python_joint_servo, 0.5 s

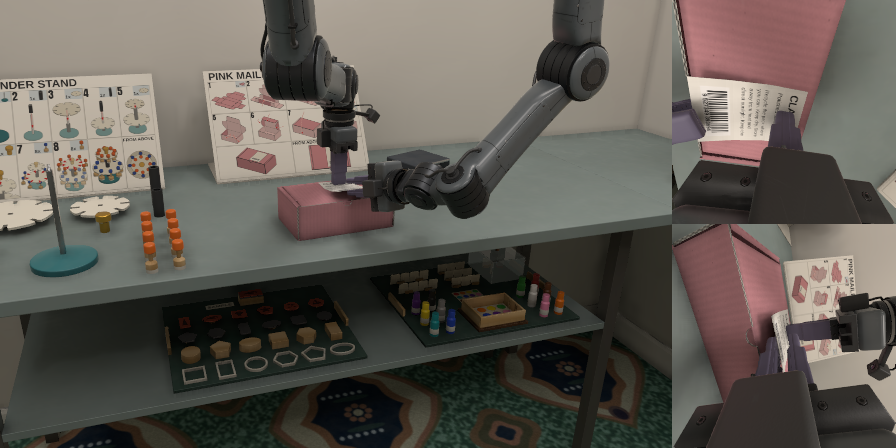R joints 5 15 -93 68 69 -8 -48, 336 -24 100, 94 24 -26, 27 -1 96, 13. L joints 13 -9 -34 66 1 -82 122, 429 -28 88, 0 0 -100, 100 -5 0, 0. Torso joints 653. Base. Camera -782 527 522, 84 -38 -38, -41 -91 1
right.servo_j([0.079, 0.268, -1.621, 1.193, 1.213, -0.142, -0.839])
right.gripper.move(0.013)
left.servo_j([0.229, -0.162, -0.596, 1.149, 0.011, -1.428, 2.129])
left.gripper.move(0.000)
torso.move(0.653)
base.move(0.000, 0.000, 0.000)

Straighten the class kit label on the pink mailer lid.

right.servo_j([0.020, 0.296, -1.642, 1.246, 1.275, -0.112, -0.881])
left.servo_j([0.230, -0.162, -0.597, 1.124, 0.012, -1.405, 2.131])
torso.move(0.652)
